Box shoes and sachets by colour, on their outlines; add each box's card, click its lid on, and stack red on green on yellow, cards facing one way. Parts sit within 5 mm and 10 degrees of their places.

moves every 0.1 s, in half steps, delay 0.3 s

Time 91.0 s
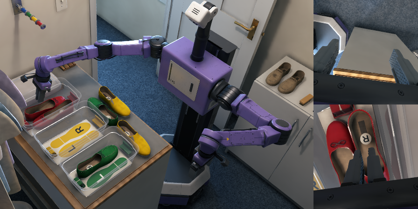C545 R388820552480597485439499579012e462782615 L582807452500600500429500429094e661764478

R596474500501546497500
R603492496499544498500
R605500492499544498500e501494528
R607504491502544499500e502496518
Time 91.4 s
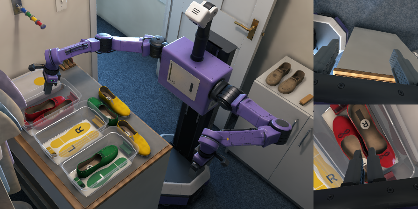C545 R400808554476597491463499593012e461778624 L582807452500600500429500429094e661764478

R607506491501546497500
R607506491501546497500
R607504491501546497500
R607504491502544499500
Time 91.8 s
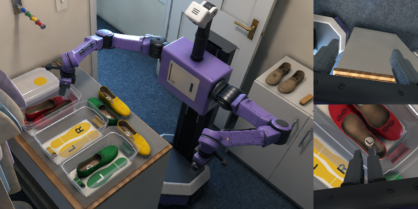C545 R419808553474597497489500599012e461776630 L582807452500600500429500429094e661764478

R607504491502544499500
R609508490499544498500e501476483
R607510491499544498500
R607518491501546497500
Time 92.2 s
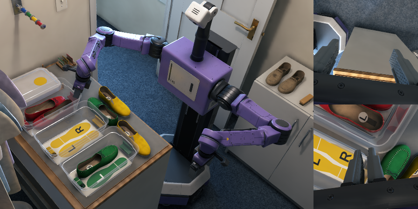C545 R438809551474597505517500599012e461772631 L582807452500600500429500429094e661764478

R604524490501546497500
R602534491501546497500
R598542491500544500500e503486463
R585544493500538500500
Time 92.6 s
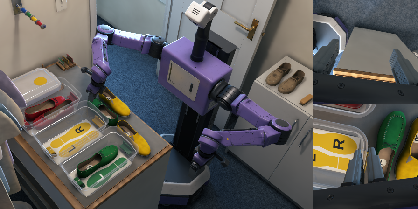C545 R456811549477597511543500590012e461767627 L582807452500600500429500429094e661764478

R567540494500532500500
R541526498501522497500
R521512499
hold
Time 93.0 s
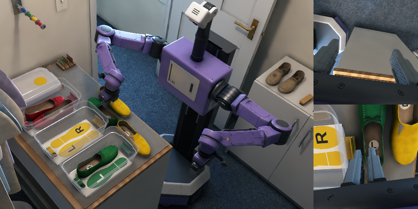C545 R473818548480597516565501576012e462764621 L582807452500600500429500429094e661764478

hold
hold
R494520509
R487540517
R482558525
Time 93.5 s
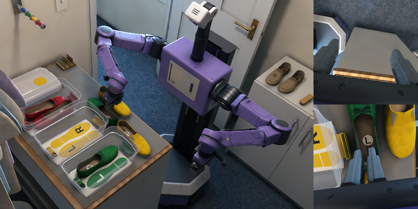C545 R477820548482597518570500571012e462763618 L582807452500600500429500429094e661764478

R481564526497498499500e493544530
R484562519e494546525
R488556515
R492552510
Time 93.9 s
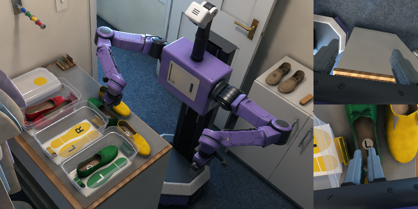C545 R475826550482597518570499571012e462767620 L582807452500600500429500429094e661764478

R492546510
R494532506
R497514502500500500528
R500502500
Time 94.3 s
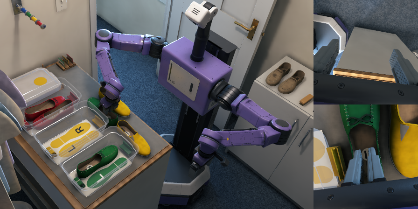C545 R473836553483597517570500572012e461774624 L582807452500600500429500429094e661764478

R500496500
hold
hold
hold
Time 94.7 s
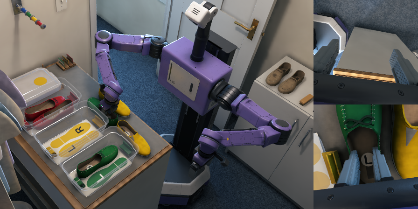C545 R472840554483597517570500572027e461775625 L582807452500600500429500429094e661764478

hold
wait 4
R500472500
R500442500501502502500
R502408499e504454502
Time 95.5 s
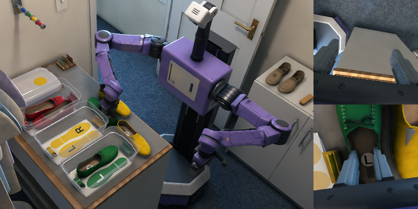C545 R472840554483597517570500572028e461775625 L582807452500600500429500429094e661764478

R503392501e506450501
R503386501501498502500e508444502
R502388499501494502500e509446499
R503402489503482501500
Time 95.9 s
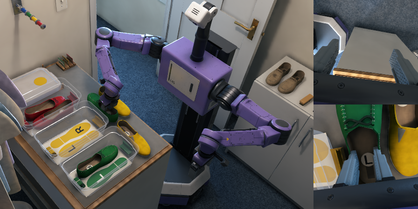C545 R472829554482597517570500571028e461771625 L582808452500600500429500429094e661764478

R505416474502468499500
R509442450502458499500
R513466433500454500500
R517484421500454500500
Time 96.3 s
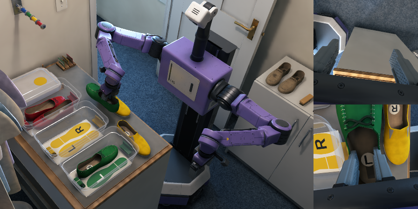C545 R472810553481597516565500576028e462762625 L582807452500600500429500429094e661764478

R519496416500454500500e505518429
R518500414500454500500e508524425
R518502414498454501500e510530428
R518502414498454501500e514526431
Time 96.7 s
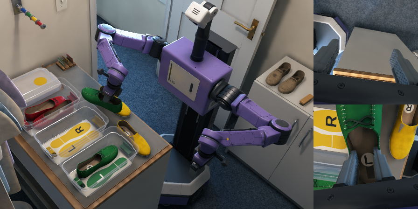C545 R475804541478597511542500591028e464759617 L582807452500600500429500429094e661764478

R520502415498454501500e516530431
R520502415500454500500e522532428
R519502416498454501500e524534432
R518502414498454501500e528536431
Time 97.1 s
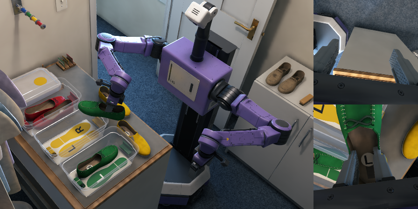C545 R478804525476597504514499599028e465763604 L582807452500600500429500429094e661764478

R518500414498454501500e533534431
R520502415498454501500e537534430
R520502415498456501500e540530435
R520502415498456501500e546530434
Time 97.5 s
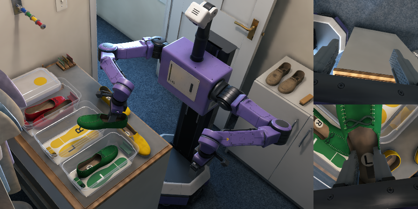C545 R481805510476597497485499599028e469769591 L582807452500600500429500429094e661764478

R520502415498454501500e550528436
R521502416498454501500e552524440
R520504417498454501500e556516442
R519518420498458501500e561512446
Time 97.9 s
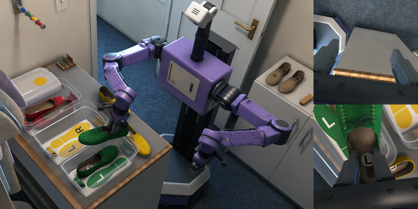C545 R485805494478597490458499591028e477774579 L582808452500600500429500429094e661764478

R517534428498464501500e556520454
R513552448498476501500
R504560469
R501546486
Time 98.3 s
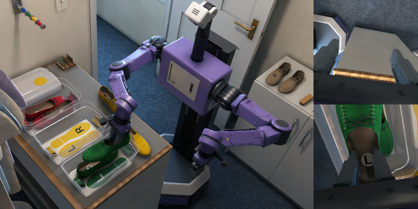C545 R489807480482597485435499576028e487778569 L582807452500600500429500429094e661764478

hold
hold
hold
hold
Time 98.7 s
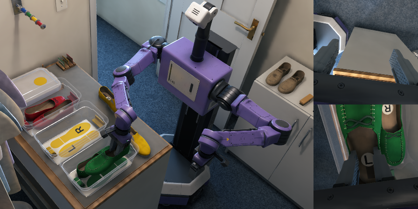C545 R490816474483597483429500571028e492782565 L582807452500600500429500429094e661764478

R498502501
R498520501
R501540502498500501500
R500564500e495536508
R500580500e496542509
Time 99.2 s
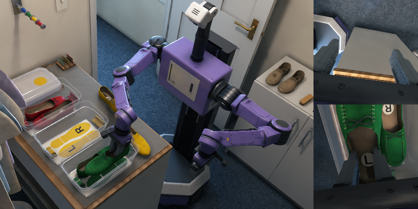C545 R490816474483597483429500571028e492782565 L582807452500600500429500429094e661764478

R498582501e500542507
R500570500e501534509
R501552502e501528506
R501538502
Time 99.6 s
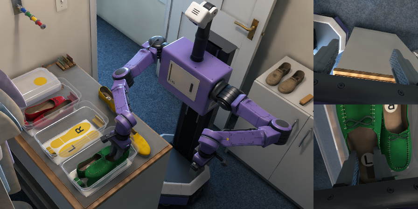C545 R490826474482597483429500571028e492787566 L582807452500600500429500429094e661764478

R500520500
R500508500
hold
hold
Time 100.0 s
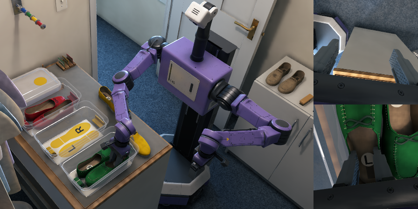C545 R490837474482597482429500571028e492793567 L582807452500600500429500429094e661764478

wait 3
R501502502
R501506502
R501506502499498503500
R500502500499498503490
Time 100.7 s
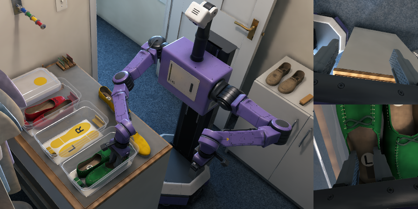C545 R490838474482597483429500571028e492793567 L582807452500600500429500429094e661764478

R500498500498500501490
R500496500500500500493
R500498500500500500494
R500494500
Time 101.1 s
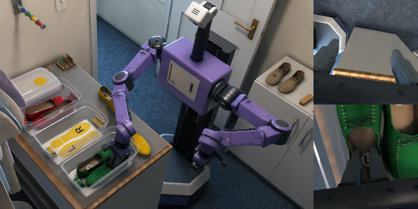C545 R490839474482597482429499570018e492794567 L582807452500600500429500429094e661764478

R500474500
R501446502500502500500
R507418507500510500500e497468495
R512400516502522499500e499458494
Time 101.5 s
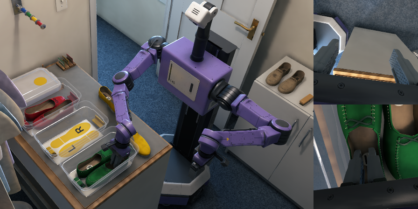C545 R490839474482597482429499570012e492793567 L582807452500600500429500429094e661764478

R514392531501532497500e491452496
R514394545501540497500e478448511
R505414572501544497500e457454529
R495438595503546498500e440460551
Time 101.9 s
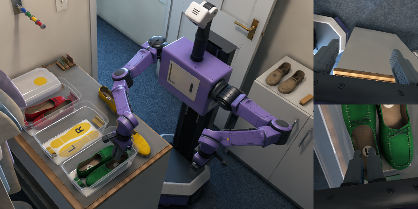C545 R491824476481597484435500576012e491788566 L582807452500600500429500429094e661764478

R482466612502546496500e427468568
R475488621502546496500e426472583
R472500623502546496500e428474593
R473506624504546495500e439474592
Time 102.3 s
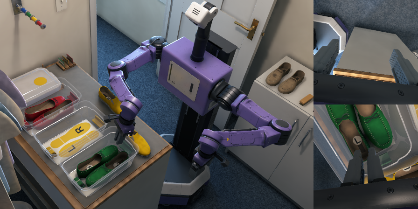C545 R492809489478597489457501590012e484780571 L582808452500600500429500429094e661764478

R473508624504546495500
R473510624504546495500
R472510623502546496500
R475512623501546494500e467482607
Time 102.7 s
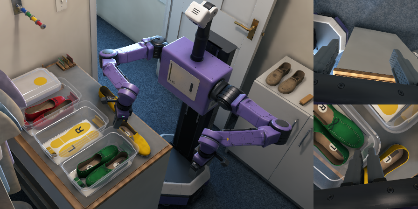C545 R487809510478597495483501599012e471775587 L582808452500600500429500429094e661764478

R475514623501546494500e473490613
R475516623501546494500e482494612
R474518622502546496500e488498615
R475518621502546496500
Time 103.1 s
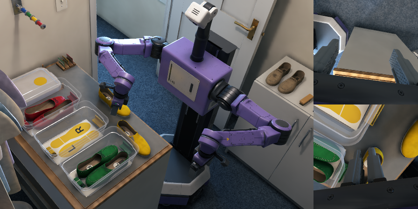C545 R483810532480598501511502599012e464771606 L582807452500600500429500429094e661764478

R475518621501546497500
R475518621500546496500
R474520622500546496500
R474518619500546496500
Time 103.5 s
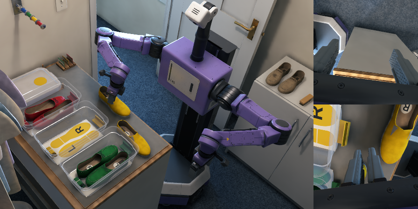C545 R478813553483598506538501592012e461770626 L582807452500600500429500429094e661764478

R479516604501540497500
R484514585501532497500
R489508551502520499500
R496504524
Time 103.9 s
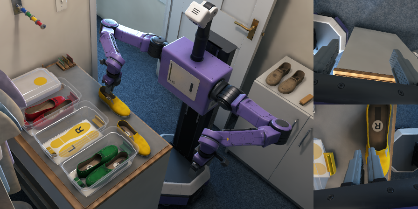C545 R473816574487599509562501578012e465772649 L582807452500600500429500429094e661764478

R499502506
hold
hold
R503522501499500498500
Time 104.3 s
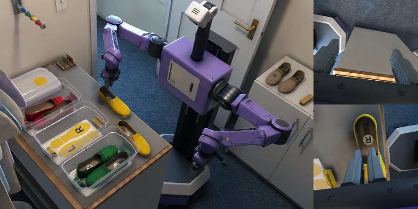C545 R472818583488599510571501571012e470773660 L582807452500600500429500429094e661764478

R506546501
R504564502
R504568502
R500564504
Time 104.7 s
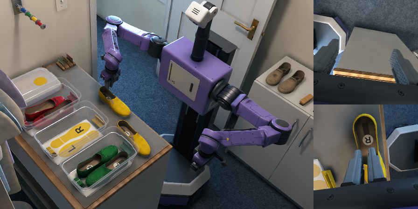C545 R472820583489599510571500571012e470773660 L582807452500600500429500429094e661764478

R498558504
R496552505e503516505
R496546505e502516503
R498530504
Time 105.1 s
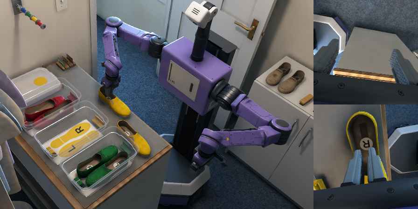C545 R472832583489599510571500571012e471776661 L582807452500600500429500429094e661764478

R498512501500502500528
R498502501
hold
R500498500
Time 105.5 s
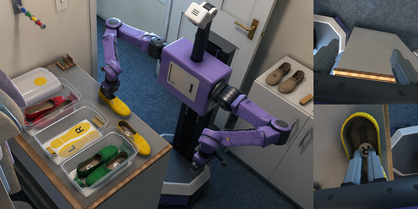C545 R472839584489599510571500571012e471779662 L582807452500600500429500429094e661765478

hold
hold
hold
hold
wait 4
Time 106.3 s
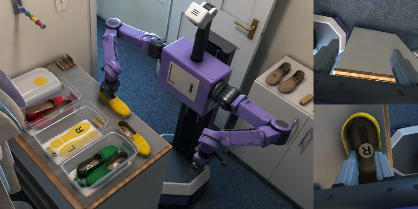C545 R472839584489599511571500570031e471779662 L582807452500600500429500429094e661765478

R500494500
R500472500
R500442500
R500412500499498498500
R500392500
R500384500500496500500
R498386497500492500500
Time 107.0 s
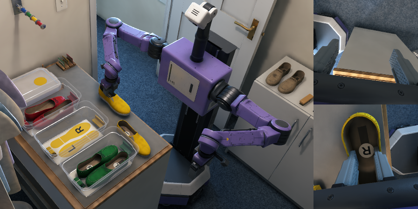C545 R472833584489599511571500570031e471778662 L582807452500600500429500429094e661765478

R492398486502480499500e485480476
R481414472502468499500e481482465
R468444452502458499500e476484449
R457470435500454500500
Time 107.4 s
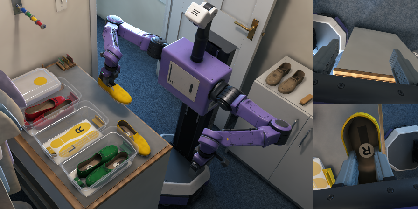C545 R471813584489599510568500573031e471773661 L582807452500600500429500429094e661765478

R451488424500454500500
R449496421498454501500
R449500421498454501500
R449500421497454499500
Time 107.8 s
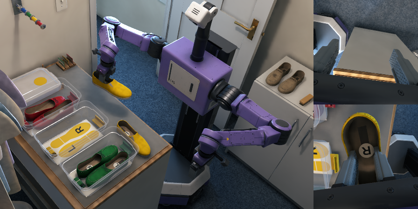C545 R465803575488599508548499588031e467770653 L582807452500600500429500429094e661764478

R449500421497454499500e483522431
R449500421498454501500
R449502421498454501500
R449502421498454501500
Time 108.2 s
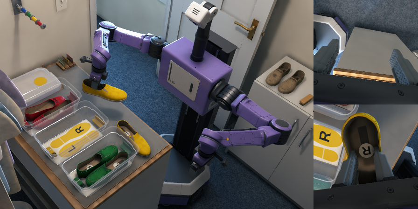C545 R456803561486599504521499598031e463771641 L582807452500600500429500429094e661764478

R449502421498454501500
R449500421498454501500e500526420
R449500421498454501500e505530417 Le500502500
R449500421498454501500e510526414
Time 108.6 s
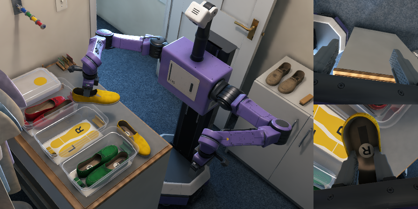C545 R447803547486599499493500600031e461775628 L582807452500600500429500429094e661764478

R449500421498454501500e514510416
R449502421498454501500e520500417
R449502421498454501500
R449502421498454501500
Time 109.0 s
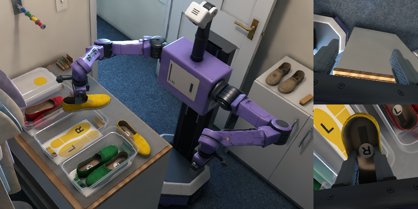C545 R438803532487599495465500594031e462779613 L582807452500600500429500429094e661764478

R452516426498456501500
R456532433499462503500
R469552453499476503500
R481558472
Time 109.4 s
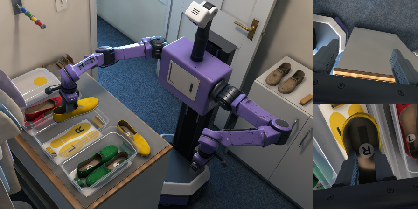C545 R429804518490599491440501580031e466778597 L582807452500600500429500429094e661764478

R489544490
R495520496
R498504501498500501500
R500498500
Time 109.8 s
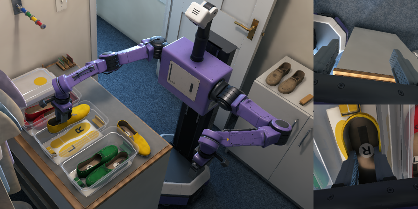C545 R424813510491599490429500570031e472777585 L582808452500600500429500429094e661764478

hold
hold
hold
R500518500e502514499
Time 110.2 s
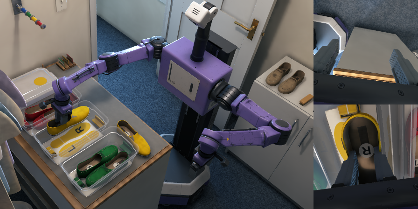C545 R423815510490599489429501570031e472778586 L582807452500600500429500429094e661764478

R500542500e499526503
R498570501e499540510
R497582502501500502500e497542511
R499582503e497540511
R501570502e500532507
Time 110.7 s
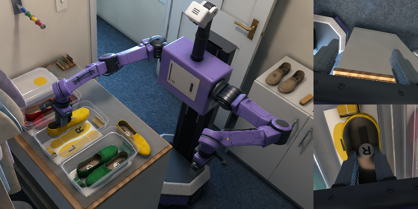C545 R423819510490599489429501570031e472780586 L582807452500600500429500429094e661764478

R501554502e502524503
R501538502
R500520500
hold
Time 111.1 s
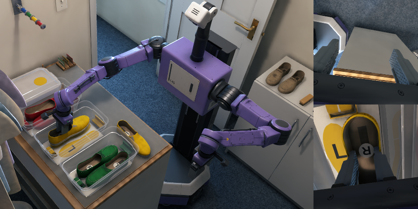C545 R423833510489599489429500570031e472788587 L582807452500600500429500429094e661764478

hold
R501498502
hold
hold
